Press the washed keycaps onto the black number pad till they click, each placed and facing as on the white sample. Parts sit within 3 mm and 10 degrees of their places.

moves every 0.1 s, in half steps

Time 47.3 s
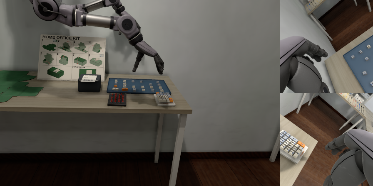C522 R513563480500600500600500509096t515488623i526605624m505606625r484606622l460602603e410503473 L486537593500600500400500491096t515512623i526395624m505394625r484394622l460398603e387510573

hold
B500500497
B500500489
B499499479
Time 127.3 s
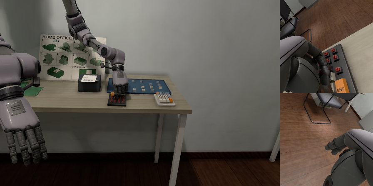C522 R432591368500600500570500429096t515488623i526605624m505606625r484606622l460602603e361530444 L477608502500600500474500597000t515460607i521452608m505457568r489460561l473462555e411533572

L526460531500474500500t500512503i501484502m500500506r500500505l500500505
L553468555500450500500t500512503i501486502r500500504
L569482572500434500500t500507501l500500502
L572492575500426500500
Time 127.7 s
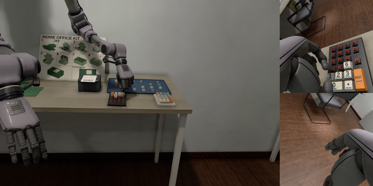C522 R432591368500600500570500429096t515488623i526605624m505606625r484606622l460602603e361530444 L486602512500600500447500585010t516472609i522436610m505457574r489460566l473462559e413528581

L573500579500424500500i500499500
L575500578500424498500
L574500577501426498500
L574500577501426498500
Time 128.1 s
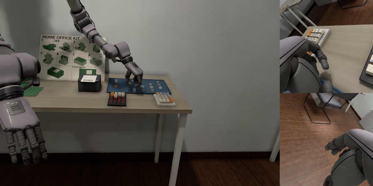C522 R432591368500600500570500429096t515488623i526605624m505606625r484606622l460602603e361530444 L500602528499600499411499546011t516472609i523435610m505457574r489460566l473462559e417526584

L575502578501426498500
L575502578501424498500
L572502577501426498500
L571502573502428500500
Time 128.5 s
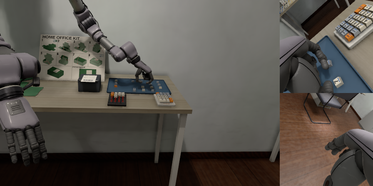C522 R432591368500600500570500429096t515488623i526605624m505606625r484606622l460602603e361530444 L515602544500600499400500495011t516472609i523435610m505457574r489460566l473462559e424525581

L564512567502436500500
L552520553502448500500
L531530534502466500500
L516534517502482500500
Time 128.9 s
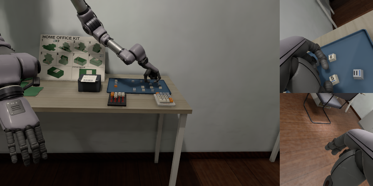C522 R432591368500600500570500429096t515488623i526605624m505606625r484606622l460602603e361530444 L526605555500600499409499459011t516472609i523435610m505457574r489460566l473462559e431527573

L506526507502492500500
hold
hold
hold
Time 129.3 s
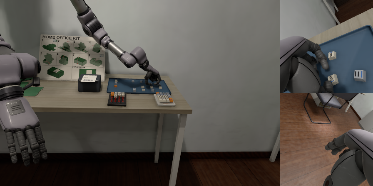C522 R432591368500600500570500429096t515488623i526605624m505606625r484606622l460602603e361530444 L527608556500600500410500456011t516472609i523435610m505457574r489460566l473462559e432528569

L498510500
L500518500500502500500
L500520498
L500516500t500498500i500502500
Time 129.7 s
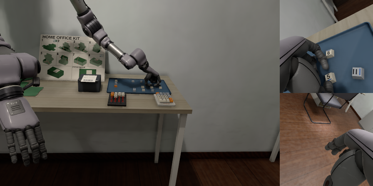C522 R432591368500600500570500429096t515488623i526605624m505606625r484606622l460602603e361530444 L527611556500600500410500457011t516472609i523435610m505457574r489460566l473462559e433529567

L500510500t500495500i500505500
L500506500
L500502500i500505500
Lt500498500i500505500
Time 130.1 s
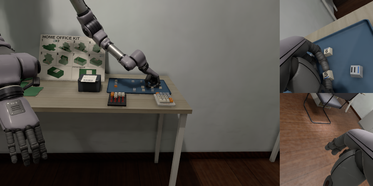C522 R432591368500600500570500429096t515488623i526605624m505606625r484606622l460602603e361530444 L527613556500600500410500457004t516468609i522440610m505457574r489460566l473462559e433529566

Lt500498500i500503500
Lt500501499i500501499m500500499r500500499l500500499
Lm500500498r500500498l500500498
Lt500498499i500503499m500500497
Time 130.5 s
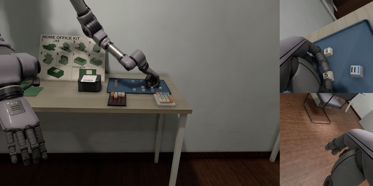C522 R432591368500600500570500429096t515488623i526605624m505606625r484606622l460602603e361530444 L527613556500600500410500457004t516469608i522442610m505457573r489460565l473462558e433529566

Lr500500498l500500498
Lm500500498
L500496500i500502499
L498478499500502500500
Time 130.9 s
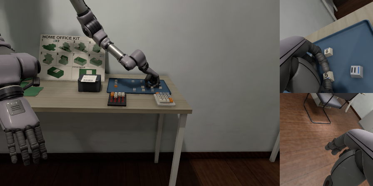C522 R432591368500600500570500429096t515488623i526605624m505606625r484606622l460602603e361530444 L527612556500600500410500457004t515468609i522442610m505457570r489460563l473462557e433529566

L494456491502510500500
L474446469502530500500
L451452444500552500500
L435472429498566500500
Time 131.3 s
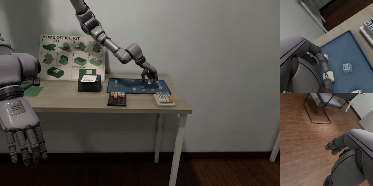C522 R432591368500600500570500429096t515488623i526605624m505606625r484606622l460602603e361530444 L520602548501600501402501481004t515468609i522442610m505457570r489460563l473462557e428527577

L434490424499572502500
L433500422499574502500
L436500423498572500500
L434500424498572500500
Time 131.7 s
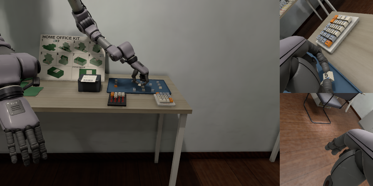C522 R432591368500600500570500429096t515488623i526605624m505606625r484606622l460602603e361530444 L507602533500600501405500531004t515468609i522442610m505457570r489460563l473462557e420526582

L434500424498572500500
L433500422498574500500
L434502424498574500500
L436502423499574502500
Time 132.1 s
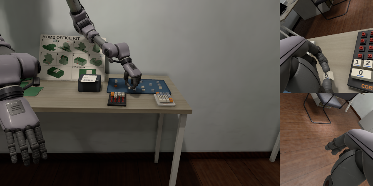C522 R432591368500600500570500429096t515488623i526605624m505606625r484606622l460602603e361530444 L493602517501600501433500574004t515468609i522442610m505457570r489460563l473462557e416527582

L438500425499570502500
L445502433499562502500
L454506445499550502500
L468514462498536500500
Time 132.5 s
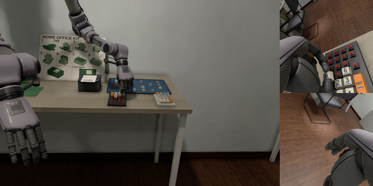C522 R432591368500600500570500429096t515488623i526605624m505606625r484606622l460602603e361530444 L483603504501600500468500595004t515468609i522442610m505457570r489460563l473462557e415531576

L484520477498520500500
L494516491
L499506496500502502500
hold
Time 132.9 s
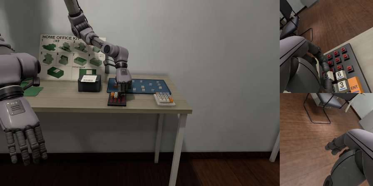C522 R432591368500600500570500429096t515488623i526605624m505606625r484606622l460602603e361530444 L481605502500600500473500596004t515468609i522442610m505457570r489460563l473462557e415532573

L500500500
hold
L500506500
L500512500
L500512500
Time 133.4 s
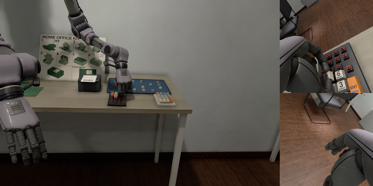C522 R432591368500600500570500429096t515488623i526605624m505606625r484606622l460602603e361530444 L481606502500600500473500596004t515468609i522442610m505457570r489460563l473462557e415533572

L500510500
hold
hold
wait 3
L500502502
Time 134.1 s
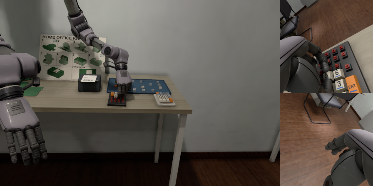C522 R432591368500600500570500429096t515488623i526605624m505606625r484606622l460602603e361530444 L481608502500600500473500596004t515468609i522442610m505457570r489460563l473462557e415533571

Lt501499500
L500502502500498500500i500501500
L500502500t500501500i500499500
hold
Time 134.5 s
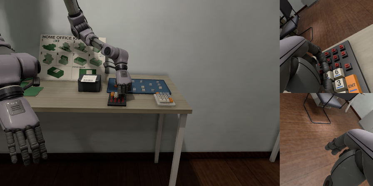C522 R432591368500600500570500429096t515488623i526605624m505606625r484606622l460602603e361530444 L482608503500600500472500596004t516469609i522442610m505457570r489460563l473462557e415533571

Lt499502500i500499500
Lt500502500i500498500
Lt500503500i500496500
L500494500t500504500
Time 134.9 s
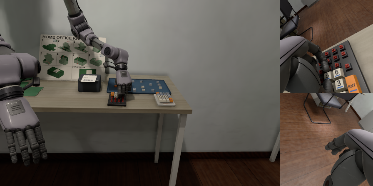C522 R432591368500600500570500429096t515488623i526605624m505606625r484606622l460602603e361530444 L482608503500600500472500596008t515471608i522439610m505457570r489460563l473462557e415533571

L500488500
L500488500
Lt500499500i500499500m500500501r500500501l500500501
Lt500497500m500500502r500500502l500500502
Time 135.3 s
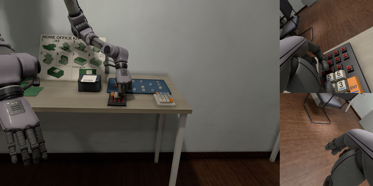C522 R432591368500600500570500429096t515488623i526605624m505606625r484606622l460602603e361530444 L482606503500600500472500596011t515473608i522437610m505457571r489460564l473462557e415533572

Lm500500503r500500502
Li500503500m500500503r500500502l500500502
Lt500496500i499506500
L500498500t500496500
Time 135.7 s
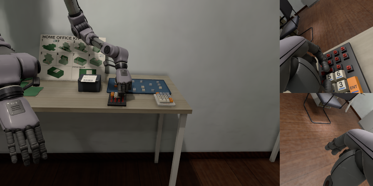C522 R432591368500600500570500429096t515488623i526605624m505606625r484606622l460602603e361530444 L482606503500600500472500596005t515469609i522441610m505457574r489460566l473462559e415533572

Lt500496500i499506499
Lt500497500i499506499
L500504500t500497500i499505500
L500508500t500497500i499505500
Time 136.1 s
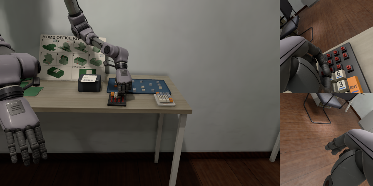C522 R432591368500600500570500429096t515488623i526605624m505606625r484606622l460602603e361530444 L482606503500600500472500596000t515465609i521448610m505457574r489460566l473462559e415532572

L500510500t500496500
L500512500t500496500
L500514500t500495500
L500516500t500495500
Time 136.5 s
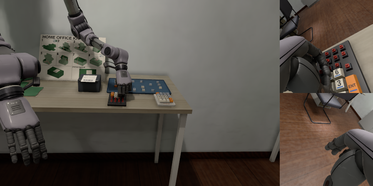C522 R432591368500600500570500429096t515488623i526605624m505606625r484606622l460602603e361530444 L482608503500600500472500596000t515461608i521450609m505457574r489460566l473462559e415533571

L498520500
L498522500
hold
Lt500498501
L498520500
hold
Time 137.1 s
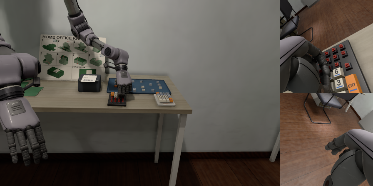C522 R432591368500600500570500429096t515488623i526605624m505606625r484606622l460602603e361530444 L482609503500600500472500596000t515461607i521451608m505457574r489460566l473462559e415533571

L498516500t500502502i500494502
L496494501t500506502i501488502
L496470509500504500500t500511503i501483502
L493460547500528500500t500516503i501483501
L487468592500554500500t500509500i500494500
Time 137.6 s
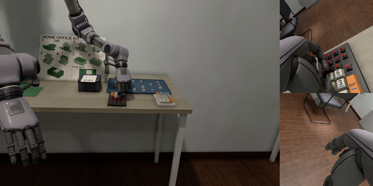C522 R432591368500600500570500429096t515488623i526605624m505606625r484606622l460602603e361530444 L481604506500600500479500598011t515471610i523434610m505457574r489460566l473462559e417530577

L482482622500570500500t500502499i500501500
L479492625500574500500t500498499
L479498625499576502500
L480500628499578502500t500499500
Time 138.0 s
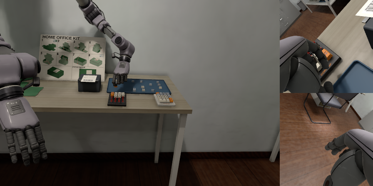C522 R432591368500600500570500429096t515488623i526605624m505606625r484606622l460602603e361530444 L476602531501600500530499595012t515473609i523435610m505457574r489460566l473462559e431511594

L482500628500578502500
L480500628500578502500
L479500627500578502500
L480502622500572502500
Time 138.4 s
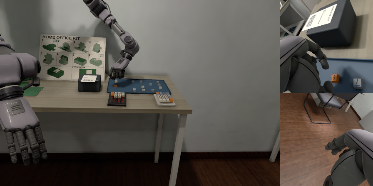C522 R432591368500600500570500429096t515488623i526605624m505606625r484606622l460602603e361530444 L472602556501600499575500566012t515473609i523435610m505457574r489460566l473462559e437502598

L482510611502566501500
L485520588502554501500
L489532556502536501500
L495534528502518501500
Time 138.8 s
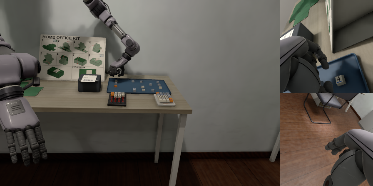C522 R432591368500600500570500429096t515488623i526605624m505606625r484606622l460602603e361530444 L469605575500600499594500534012t515473609i523435610m505457574r489460566l473462559e436504598

L497524511
hold
hold
L502500500500500500500
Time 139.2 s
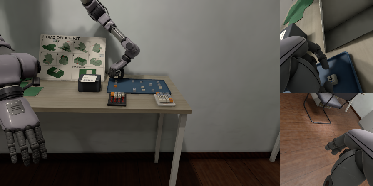C522 R432591368500600500570500429096t515488623i526605624m505606625r484606622l460602603e361530444 L469608576500600500595500531012t515473609i523435610m505457574r489460566l473462559e435508595

hold
hold
L500510500
L500518500500502500500
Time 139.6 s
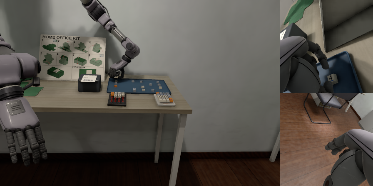C522 R432591368500600500570500429096t515488623i526605624m505606625r484606622l460602603e361530444 L469609576500600500595500531012t515473609i523435610m505457574r489460566l473462559e435509595

L498520499
L500516498t500499500i500502500
L500512500t500496500i500505500
Li500505500
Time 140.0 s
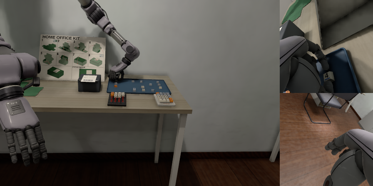C522 R432591368500600500570500429096t515488623i526605624m505606625r484606622l460602603e361530444 L469613576500600500595500530009t516471609i522437610m505457574r489460566l473462559e434512591

L500502502t500496500i500505500
Li500505500
Lt500498500i500505500
Lt500501499i500501499
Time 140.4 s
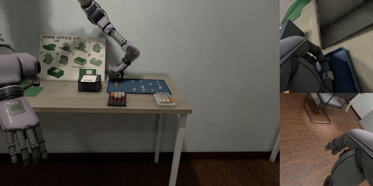C522 R432591368500600500570500429096t515488623i526605624m505606625r484606622l460602603e361530444 L469613576500600500595500530004t515468609i522442610m505457574r489460566l473462559e434513591

Li500501498m500500498r500500498l500500499
Lt501497499i500503499l500500498
Lm500500497r500500498
Lt500497499r500500498l500500498
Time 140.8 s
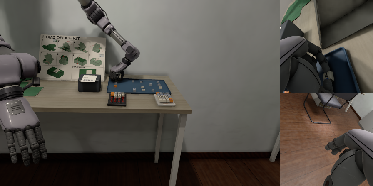C522 R432591368500600500570500429096t515488623i526605624m505606625r484606622l460602603e361530444 L469613576500600500595500530004t516469609i522443610m505457572r489460564l473462558e434513591

L500496498i500502499
L501478496500498500500
L505456486500492500500m500500499
L513446453500472500500
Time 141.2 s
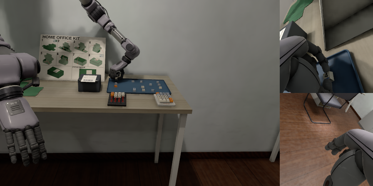C522 R432591368500600500570500429096t515488623i526605624m505606625r484606622l460602603e361530444 L469608575500600500595500533004t515469608i522443610m505457571r489460563l473462557e435508595

L520452415500450500500
L524472387498434500500
L526490378498428500500
L528498372498426500500
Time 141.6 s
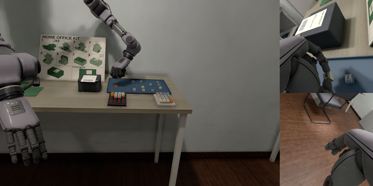C522 R432591368500600500570500429096t515488623i526605624m505606625r484606622l460602603e361530444 L474602554500600501573500569004t515469608i522443610m505457570r489460563l473462557e438504597

L527500376498428500500
L529500374498424499500
L529502374500426498500
L527502376500428498500
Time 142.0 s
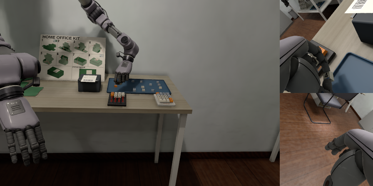C522 R432591368500600500570500429096t515488623i526605624m505606625r484606622l460602603e361530444 L480602530499600501530499596004t515469608i522443610m505457570r489460563l473462557e433513591

L529500375498428499500
L525502391497438497500
L521508410499448496500
L513516437500462498500
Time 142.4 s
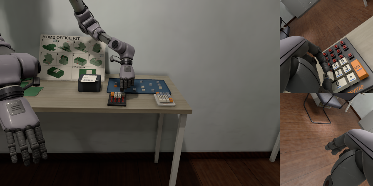C522 R432591368500600500570500429096t515488623i526605624m505606625r484606622l460602603e361530444 L485602507499600500485500599004t515469608i522443610m505457570r489460563l473462557e423528577

L506522466500480498500
L503516487501492498500
hold
hold
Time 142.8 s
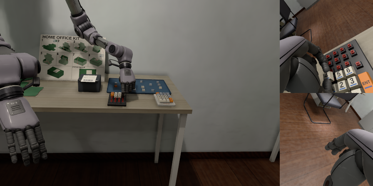C522 R432591368500600500570500429096t515488623i526605624m505606625r484606622l460602603e361530444 L486605503500600500476500597004t515469608i522443610m505457570r489460563l473462557e420532571

hold
L500506500500498500500
L500510502500496500500
L500512502
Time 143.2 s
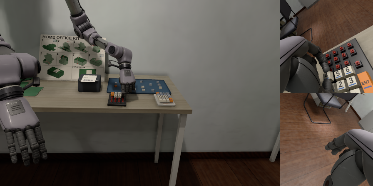C522 R432591368500600500570500429096t515488623i526605624m505606625r484606622l460602603e361530444 L486607503500600500474500597004t515469608i522443610m505457570r489460563l473462557e419532571

L500510502
hold
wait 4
L500502500500498500500
L500502500500496500500t501499500
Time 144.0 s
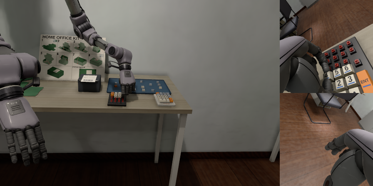C522 R432591368500600500570500429096t515488623i526605624m505606625r484606622l460602603e361530444 L486608503500600500474500597004t515469608i522443610m505457570r489460563l473462557e419532570

Lt500499500i500501500
L500502500t500501500i500499500
hold
Lt500502500i500499500
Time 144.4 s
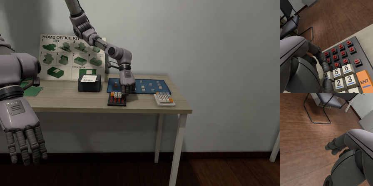C522 R432591368500600500570500429096t515488623i526605624m505606625r484606622l460602603e361530444 L486608503500600500473500596005t515469608i522442610m505457570r489460563l473462557e419533570

Li500498500
Lt500504500i500496500
L500494500
L500488500t500504500i500497500
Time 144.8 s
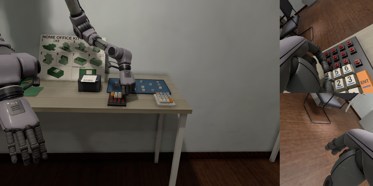C522 R432591368500600500570500429096t515488623i526605624m505606625r484606622l460602603e361530444 L486608503500600500473500596009t515472608i522439610m505457570r489460563l473462557e419533570

L500490500
Lt500499500i500498500m500500501r500500501l500500501
L500498500t500497500i500499500m500500503r500500502l500500502
Lt500496500r500500503
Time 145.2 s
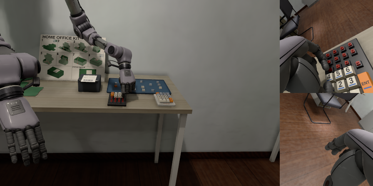C522 R432591368500600500570500429096t515488623i526605624m505606625r484606622l460602603e361530444 L486606503500600500473500596011t515473608i522437610m505457571r489460564l473462558e419532571

Lt500499500i500503499m500500503l500500502
L500498500t500496500i499506499
Lt500496500r500500501
Li499505500
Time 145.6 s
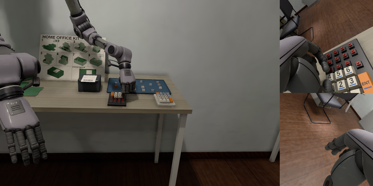C522 R432591368500600500570500429096t515488623i526605624m505606625r484606622l460602603e361530444 L486606503500600500473500596004t515469608i522442609m505457574r489460566l473462559e419532571

Lt500497500i499504500
L500504500t500497500i499505500
L500506500t500497500i499505500
L500510498t500496500i499504500
